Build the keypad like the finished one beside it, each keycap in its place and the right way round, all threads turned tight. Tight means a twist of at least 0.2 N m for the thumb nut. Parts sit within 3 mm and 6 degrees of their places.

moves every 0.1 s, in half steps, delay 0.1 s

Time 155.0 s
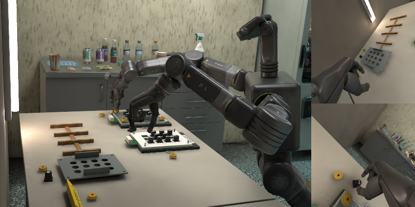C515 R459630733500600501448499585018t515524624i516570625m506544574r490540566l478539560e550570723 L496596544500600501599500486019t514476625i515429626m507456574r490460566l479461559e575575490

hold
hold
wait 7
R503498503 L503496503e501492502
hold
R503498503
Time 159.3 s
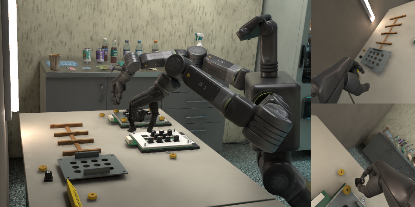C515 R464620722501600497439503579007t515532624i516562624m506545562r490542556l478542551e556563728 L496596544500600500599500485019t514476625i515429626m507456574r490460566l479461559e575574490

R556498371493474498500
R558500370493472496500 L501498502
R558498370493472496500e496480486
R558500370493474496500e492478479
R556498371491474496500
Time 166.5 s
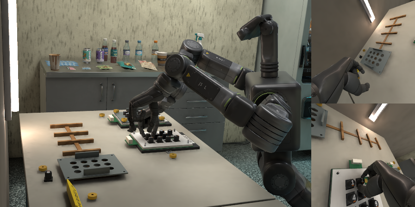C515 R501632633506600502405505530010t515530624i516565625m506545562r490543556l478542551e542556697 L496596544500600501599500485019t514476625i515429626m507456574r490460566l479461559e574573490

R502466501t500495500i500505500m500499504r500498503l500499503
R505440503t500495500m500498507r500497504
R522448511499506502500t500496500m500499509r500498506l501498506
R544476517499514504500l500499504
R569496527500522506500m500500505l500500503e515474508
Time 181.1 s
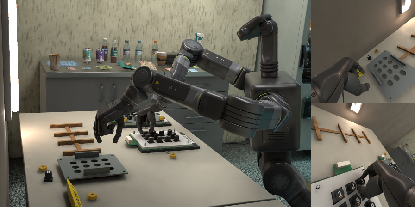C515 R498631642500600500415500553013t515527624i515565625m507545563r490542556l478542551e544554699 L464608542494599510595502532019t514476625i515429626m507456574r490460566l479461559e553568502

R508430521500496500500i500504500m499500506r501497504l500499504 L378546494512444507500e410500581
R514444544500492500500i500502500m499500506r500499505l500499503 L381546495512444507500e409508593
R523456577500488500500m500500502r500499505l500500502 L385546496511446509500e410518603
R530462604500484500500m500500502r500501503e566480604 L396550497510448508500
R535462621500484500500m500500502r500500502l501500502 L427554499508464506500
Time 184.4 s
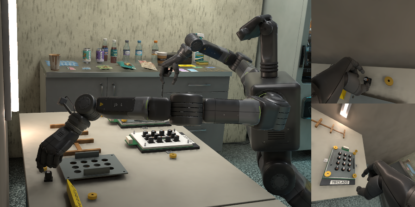C515 R522595727500600499401500514019t515524624i515570625m506544574r490540566l478540559e613572758 L425630540480597516562500579019t514476625i515429626m507456574r490460566l479461559e527576532

hold
L502510499t501494500i500506500
L501522498
L501528498t500494500i500506500
R501498498 L503524497t500495500i500506500
L504514499t500496499i500505499m500500499
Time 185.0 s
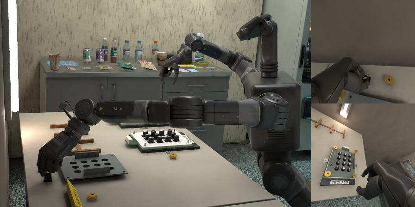C515 R522595727500600499401500514019t515524624i515570625m506544574r490540566l478540559e613572758 L425635540480597516562499579009t515470625i515436626m507456574r490460566l479461559e527579532

Lt501491497i502510497m500500497r500499498l500500498
Lt501486495i502514495r500500497
L501494498m500500497r500500497l501500497
L501474498t501486496i502513496m500500497r500500497
L502452499m500500497r500500497l501499497
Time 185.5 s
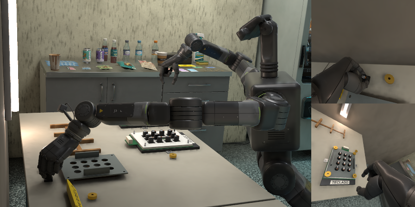C515 R522595727500600499401500514019t515524624i515570625m506544574r490540566l478540559e613572758 L425635540480597516562500579006t515469624i515438625m507456570r490460563l479461556e527578531

L502440499m500500497r500500497
R504498499 L502446499m500500497r500500497l500500498
L502464499m500500497r500500497l500500498
L502486499
Lm500500497r500499498l500499498
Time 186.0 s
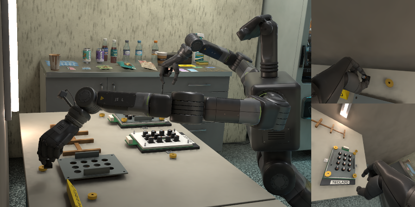C515 R522595727500600499401500514019t515524624i515570625m506544574r490540566l478540559e613572758 L425624540480597516562500579007t515468624i516438625m507456566r491460558l479460553e528574531

hold
hold
L516484514499510498500m500499498r499499499l500499499
L534472532499522498500e517474471
L560472560501532496500
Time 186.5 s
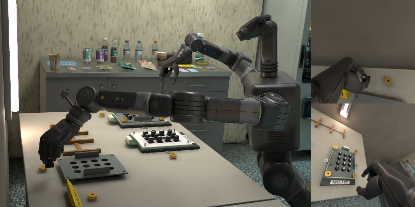C515 R522595727500600499401500514019t515524624i515570625m506544574r490540566l478540559e613572758 L428622543482597517567499574007t515468624i516438625m507455563r490459557l478459551e530572528

L583488583503538495500r500498499
L596496600502542493500
L596498602502544493500e527490464
L597498604502544493500e524486473
L596498602502542493500
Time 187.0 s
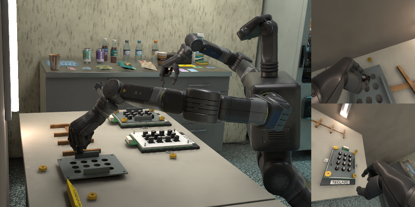C515 R522595727500600499401500514019t515524624i515570625m506544574r490540566l478540559e613572758 L450621567493597523588495547007t515468624i516438625m507455562r490457556l478459551e538568517

L597498604502544493500
L595498605502544493500
L596500602502544491500e497494505
L596498602502542491500e493488512
L597498604504544493500e489486520
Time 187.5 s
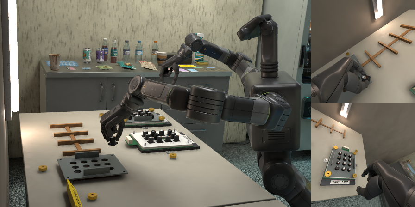C515 R522595727500600499401500514019t515524624i515570625m506544574r490540566l478540559e613572758 L475621593508597523599489512007t515468624i516438625m507455562r490457556l478459551e538567517

L597498604504544493500
L596498602502542493500
L597498604502542493500
L594498603502544493500e471490552
L594498603502544493500e470490556
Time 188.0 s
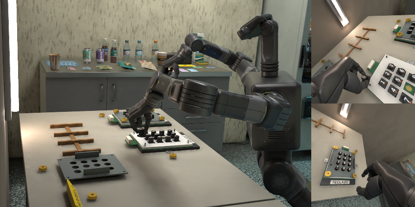C515 R522596727500600499401500514019t515524624i515570625m506544574r490540566l478540559e613572758 L499621619521596520595484475007t515468624i516438625m507455562r490457556l478459551e533565526

L594502601502544493500e468494565
L588508594504544493500e469502569
L564528566503530495500
L536544534
L515536508
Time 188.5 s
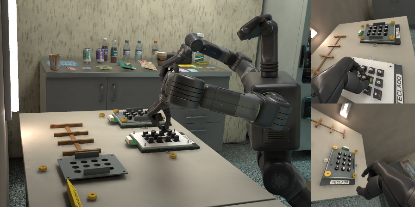C515 R522596727500600499401500514019t515524624i515570625m506544574r490540566l478540559e613572758 L517626639530594513584480449007t515468624i516438625m507455562r490457556l478459551e526566540

L504514501
hold
hold
hold
hold
hold
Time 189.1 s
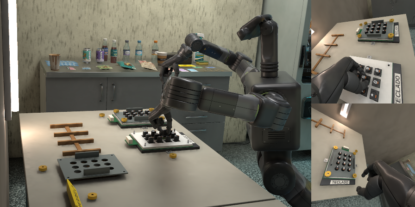C515 R522595727500600499401500514019t515524624i515570625m506544574r490540566l478540559e613572758 L517628639530594514584481449007t515468624i516438625m507455562r490457556l478459551e525567541

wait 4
L501506498
L501512498
L500510500
L498502501
L499502498504500507500
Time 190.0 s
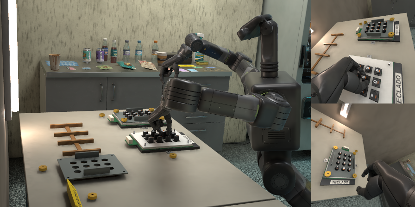C515 R522595727500600499401500514019t515524624i515570625m506544574r490540566l478540559e613572758 L517630639530594514584481449007t515468624i516438625m507455562r490457556l478459551e525568541

L505504496508500514500
L511506493513500523500
L514506492514500527500
L512504492510500520500
L505500496
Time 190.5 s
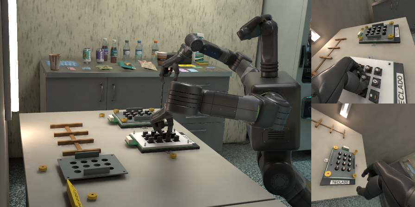C515 R522595727500600499401500514019t515524624i515570625m506544574r490540566l478540559e613572758 L518632639515597521585498448007t515468624i516438625m507455562r490457556l478459551e526571537

hold
hold
hold
Lt501493498i501507498
Lt501500500i500501500
L501500498t500501500i500499500
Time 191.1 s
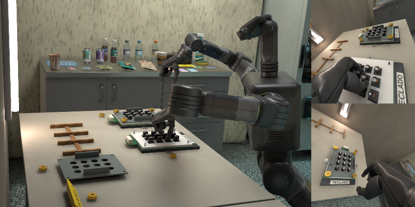C515 R522595727500600499401500514019t515524624i515570625m506544574r490540566l478540559e613572758 L518632639513597522585500448008t515469624i515437626m507455562r490457556l478459551e526571537

Lt500502500i500498500
Lt500502500i500498500
L501492498t500502500i500497500
L502466499t500505500i500495500m500501504r500502504l500500502e505472503
L502440499t500505500i500495500m500502507r500501503l500501503
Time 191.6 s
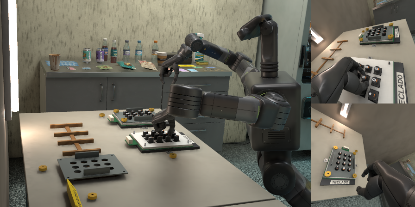C515 R522596727500600499401500514019t515524624i515570625m506544574r490540566l478540559e613572758 L518630639514597522585500448013t515473624i515433626m507455563r490457557l478459551e526570537

L504448499m499501509r500502507l501502506
L503476497r500500504l500501504
Lm500500505r500500504l500500503
Lm500500502r500500502l500500502
Lm500500502r500500502
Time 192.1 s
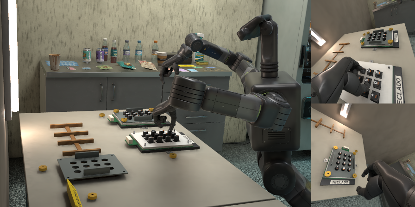C515 R522595727500600499401500514019t515524624i515570625m506544574r490540566l478540559e613572758 L518624639513597522585500448018t515476624i515429626m506457573r490459564l478460558e527565536

L501498498l500500502
Lr500501501 B500500501
Lr500501501l501500501 B502500511
Lr500501501 B506502528
B511503546
Ll500501500 B514504557
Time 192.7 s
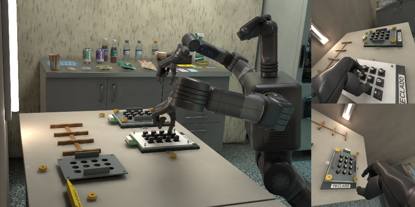C515 R513595720499600499400499507019t515524624i515570625m506544574r490540566l478540559e601572757 L516623631512597523589500454018t515476624i515429626m506457574r490460566l479460559e531565530

B514504560
B513504555
B510503543
B505502524
hold
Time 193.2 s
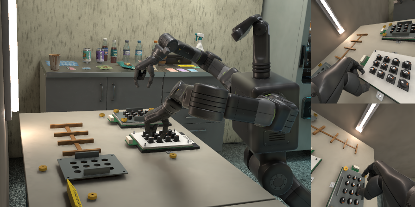C515 R491596698500600500401500490019t515524624i515570625m506544574r490540566l478540559e572572751 L509624612508597525595500470018t515476624i515429626m506457574r490460566l479461559e542565515

hold
hold
hold
hold
hold
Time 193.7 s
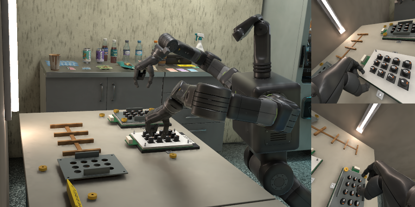C515 R492595699500600499400500490019t515524624i515570625m506544574r490540566l478540559e573572751 L509624612508597524595500470018t515476624i515429626m506457574r490460566l479461559e542565515

hold
hold
R492504469498498501500t500496500i500504500 L490498480500494500500t500504500i499497500
R479512437496496499500t500490500i500509500 L477498461500490500500t500509500i499492500
R464520400493494498500t500489500i500510500 L465498439502484499500t500511500i499490500
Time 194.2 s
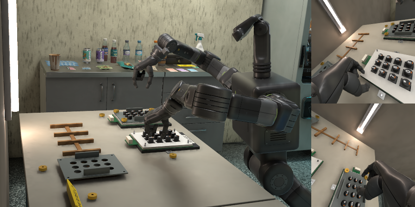C515 R490597694500600498401500489024t515520624i515574625m506544574r490540566l478540559e569570749 L507624609507597525596500473024t515480624i515426626m506457574r490460566l479461559e544566512

R455522382491492498500 L461496432502482501500i500493500
R452526370491490498500t500497500e414452445 L454496423502480501500
R452526368489490499500e412456437 L451496420502478501500e533504462
R453526372489492499500e415468432 L451496418502476499500
R453526372489492499500e415478426 L451494418502476499500
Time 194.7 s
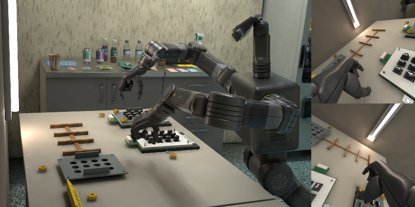C515 R478603662503599491402501481035t515512624i515581625m506544574r490540566l478540559e548559735 L495623590502596528600500491035t515488624i515419626m506457574r490460566l479461559e552568503

R453526372489492499500e414486414 L452496416502478499500
R452524370489492499500e419492410 L450494416501478502500
R452526370489492499500e425502407 L450496416501476502500
R450526371490492501500e430510403 L451494418501476502500
R450528371490492501500e434518396 L451498418502476499500
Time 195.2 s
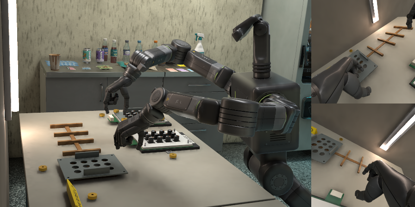C515 R466611630507598483403502474035t515512624i515581625m506544574r490540566l478540559e528558712 L482623569496596529599501511035t515488624i515419626m506457574r490460566l479461559e559570497

R451526372490492501500e444524393 L451494418502476499500
R451526372489492499500e448532386 L451498418502476499500
R451524372487492499500e455538382 L451494420501478502500
R451524372487490499500 L456498429501480502500
R453526382490492501500 L463504440500482500500
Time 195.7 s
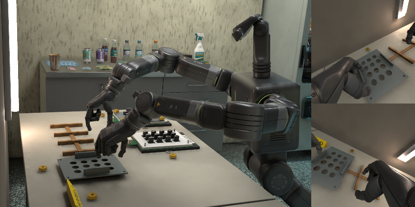C515 R453618597510596475406501466035t515512624i515581625m506544574r490540566l478540559e516566683 L469622549491595529596500530035t515488624i515419626m506457574r490460566l479461559e561571495

R463530409492494500500 L471508454500486500500
R475532438 L479512468501490502500
R486522473496498501500 L489508484501494502500
hold
hold
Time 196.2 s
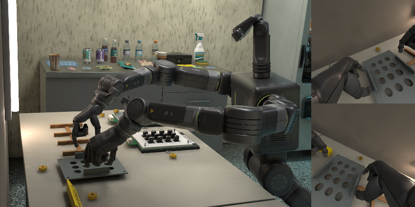C515 R447624582512595471407500463035t515512624i515581625m506544574r490540566l478540559e514575667 L464625541489595529593500537035t515488624i515419626m506457574r490460566l479461559e560573495

hold
hold
hold
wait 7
R502496506 L501496504
hold
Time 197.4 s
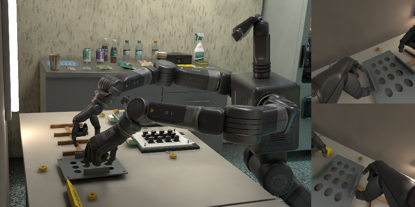C515 R447624582511595471407500463035t515512624i515581625m506544574r490540566l478540559e514574668 L464625541488595529593500537035t515488624i515419626m506457574r490460566l479461559e560573495

hold
hold
R503512503 L501510504
R503526503 L502524506
R503536503 L502534506
R502532501 L501532504
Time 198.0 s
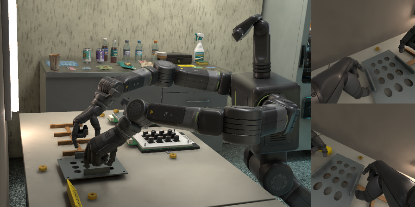C515 R448628583512595471407500463035t515512624i515581625m506544574r490540566l478540559e514577668 L464628542488595529593500537035t515488624i515419626m506457574r490460566l479461559e560575495

R504522501 L501522504498500501500
R505512496 L500512506
R506504492 L499502513
R508500490 L498498515
R508498490 L496496516e488494509
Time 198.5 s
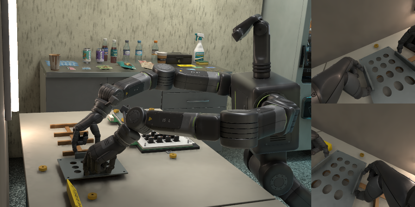C515 R448633581512595471407500463035t515512624i515581625m506544574r490540566l478540559e514578667 L463633543488595528593500537035t515488624i515419626m506457574r490460566l479461559e558576496

R506496492 L497496513e488494509
L499496511t502500500
R507494494 L501494510i501499500
R507480494t503499500 L500480508
R507464494 L500464508t504500501i502499500
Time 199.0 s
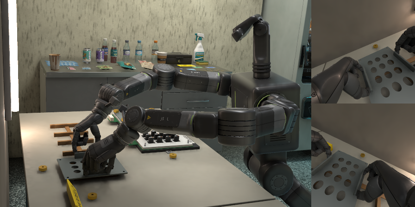C515 R448632580511595472407500464035t513513624i514581625m506544574r490540566l478540559e514578666 L463632544489595528593500538035t513488624i514419626m506457574r490460566l479461559e557575497

R507446496t504499500 L500444508
R507438496 L503438510t505500501
R507442496t505499501 L501442510
R507456496i502500501 L501456510t505500500i502500500
R507474494t506499501 L500472508t506501500
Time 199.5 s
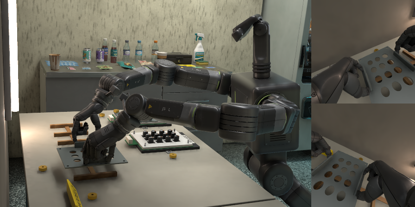C515 R448621581511595472407500464035t513512624i514581625m506544574r490540566l478540559e514572666 L463621544488595528593500538035t513487625i514418625m506457574r490460566l479461559e558571497

hold
Rt506499500i502500500 Lt506501500
Li502500500
Rt506499500 Lt506500500
R516494504498500501500t507500500 L508494521t507500500e495490505
R528496519 L520494536
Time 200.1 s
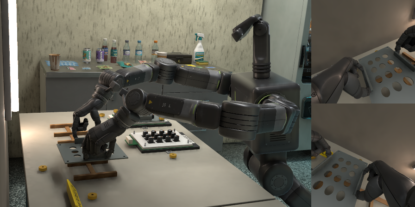C515 R448619581511595472407500464036t514512625i515581626m506544574r490540566l478540559e514572667 L463619544489595528593500538035t514488624i515419625m506457574r490460566l479461559e558570497

R545496542 L537492558
R560494560e509468585 L550492578502502499500
R572494576499500498500t507500500i502500500 L562492591
R578494582 L569494599t508501500
R581498584498500499500t508500500 L572496603501504502500i501501500
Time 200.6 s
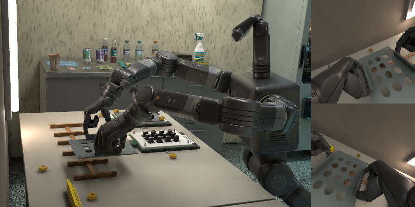C515 R459619595510595472406500465035t514512624i515581625m506544574r490540566l478540559e517564689 L474619558489595528593500537035t514488624i515419625m506457574r490460566l479461559e558568498

R581498586498500499500 L572496603t508500500e472484526
R582498587 L574496604502504499500e468478534
R581496586 L574496602t509500501
R581492586498500499500 L572494603i502500501
R581498586 L574498602
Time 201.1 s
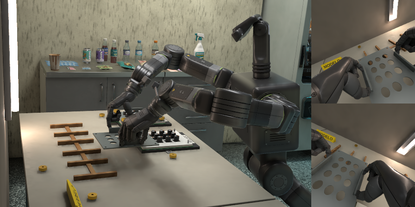C515 R477619618510595471406499466035t514512624i515581625m506544574r490540566l478540559e529562715 L491619581489595528593500536035t514488624i515419625m506457574r490460566l479461559e550564506

R581498586499500498500t509500500 L572496603502502499500t509499500
R581498584499500498500 L572496603502504499500t510499500e449474580
R581496586 L574496602i502499500e450468590
R581496586 L574494602
R580500580t510500500 L570498597t510500500
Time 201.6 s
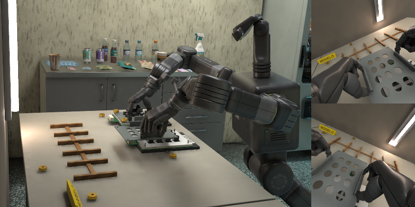C515 R495619642510595471406500467035t514512624i515581625m506544574r490540566l478540559e549567738 L509619604490595528594500534035t514487625i515419626m506457574r490460566l479461559e538558525

R573506569499500498500 L563504586502502499500i502500500
R557516551 L548514568t511500500
R536528525 L528526542
R520528505 L510526522
Rt511500501 L503514510
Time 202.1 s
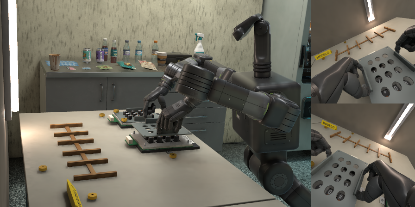C515 R508623657510595472405500467036t514512624i515581625m506544574r490540566l478540559e564575748 L521623620491596528594499534035t514488624i515419625m506457574r490460566l479461559e531559541

hold
hold
Lt512500499
Rt511500500
L498496507502500501500t512500500
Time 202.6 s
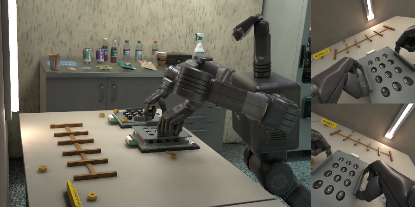C515 R508624657510595472406501467035t514512625i515581625m506544574r490540566l478540559e564575748 L521624620491596528594499533035t514488624i515419625m506457574r490460566l479461559e531559541

hold
Rt512500500 L500496506
Lt512499500
hold
Lt513499500
Rt512500499
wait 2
R506500486 L499500502e500494506
R505502482t513500500e490494494 L498504501505498503500
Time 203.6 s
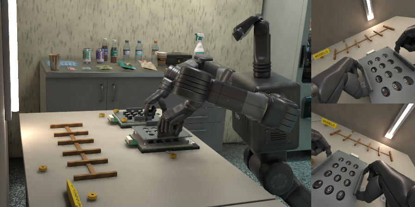C515 R508624657510595472406500467036t514512624i515581625m506544574r490540566l478540559e564576748 L521624620491596528594499533035t515488624i515419625m506457574r490460566l479461559e531559541

R505502482e490490494 L498504501
R506500486500500500500 L499500504
R508504490 L498502507
R508504490 L498502509t513499500
R508506490 L498504509
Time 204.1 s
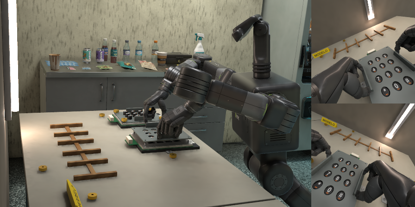C515 R507626656510596473406500467036t514512624i515581625m506544574r490540566l478540559e563575747 L521626619491595529594499534035t515488624i515419625m506457574r490460566l479461559e531560540

R509506489t514501501 L500504506
R509506489i501500500 L500504506
R509506489 L500504506
R508508490 L500506508502500501500t514499501
R508510490 L500508508
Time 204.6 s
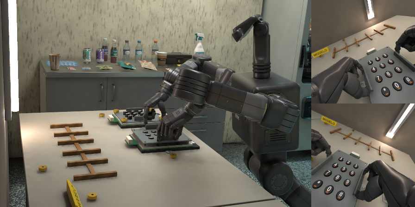C515 R508628656510596473406500467035t514512625i515581625m506544574r490540566l478540559e563575747 L521628619490595529594499534035t515488624i515419625m506457574r490460566l479461559e531561541

L498506507t514499500
R507502488 L498500507
hold
Rt515501499
Li501501501
R508498490 L500496508
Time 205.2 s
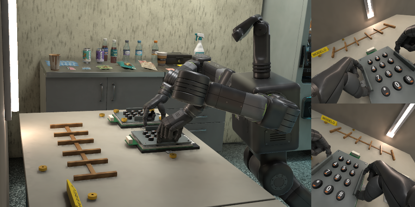C515 R507629656510596473406500467036t514512624i515581625m506544574r490540566l478540559e562576747 L521630619491595529594499533035t515487625i515418626m506457574r490460566l479461559e530562541

R508502492496500499500 L499498511
R508504492 L498500509502500499500
R508502490 L498500507
R509500487 L499498504t514500499i501500499
L502498506502498501500
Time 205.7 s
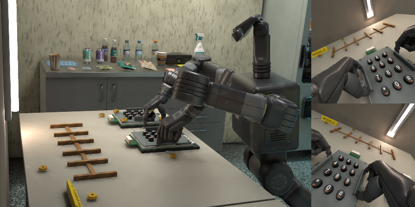C515 R507630656510595472406500467036t515512624i515581625m506544574r490540566l478540559e563576748 L521630619491596528594499533035t515488625i515419626m506457574r490460566l479461559e530562541

hold
Rt515502500
R506498492 L499496504
R506498498 L502496499
R503498503 L502496493
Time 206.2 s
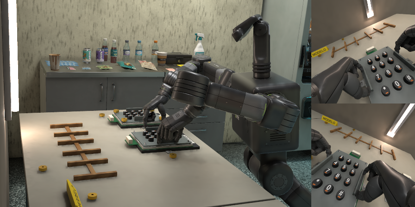C515 R508631657510595472406500466035t516512624i516581625m506544574r490540566l478540559e563576748 L521631619491595528594499533035t516488624i515419625m506457574r490460566l479461559e530562541

R500496508i501501501 L505496488
R500486506i499500500 L505486488
R501466502t508501500 L504468493t508499500i499500500
R504452499t505501500 L502452499t504500500
R503450497t503500500 L502448501t502500500e514466496
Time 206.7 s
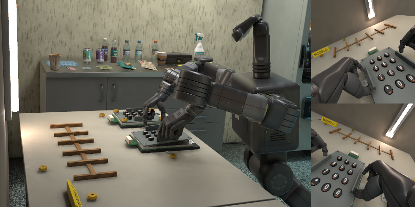C515 R507626659510595471406500466033t523515625i515581625m506544574r490540566l478540559e565576749 L522626617491595529594499533034t523486624i515419625m506457574r490460566l479461559e532560538

R505460496t502498500 L502460499t501501501e511474495
R503476497t500497500 L502478499t499502501e506484500
Rt498497500 Lt497501500
Rt495499500 Lt495500500
Rt493500500 L501498498t494500499
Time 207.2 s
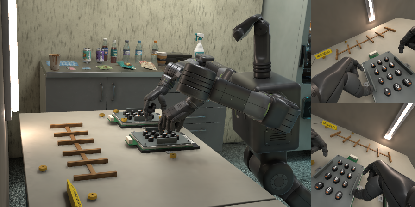C515 R507621658510595471406500467035t522512625i515581625m506544574r490540566l478540559e566575749 L522621617491595529594499534035t520488625i515419625m506457574r490460566l479461559e533556537

Rt494500500 Lt495500500
hold
hold
Rt499500500
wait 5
R501498496 L501500496
hold
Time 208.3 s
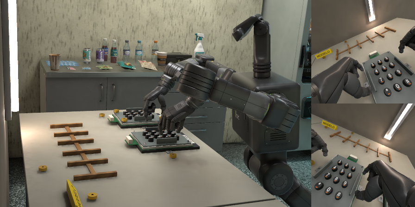C515 R507621658510595471406500467035t515512625i515581625m506544574r490540566l478540559e565575749 L522621617490595529594499534035t515488625i515419625m506457574r490460566l479461559e533556537

R503498495 L503498495
hold
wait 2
Li500499501m500500501
Lt500506501i502493502m499499512
Lt500514501i505487501m498485535
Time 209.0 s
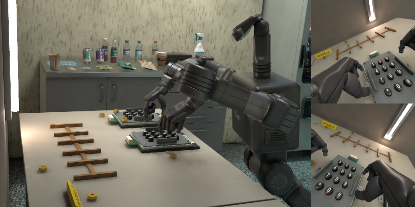C515 R507621658510595471406500467035t515512625i515581625m506544574r490540566l478540559e565575748 L522621617491595529594499534036t515488625i515417626m506457575r490460566l479461559e534556537

Lt500520499i506481499m499463546
Lt500518497i506485498m501443536
Li505490497m502453516
Li503496499m502472502
hold
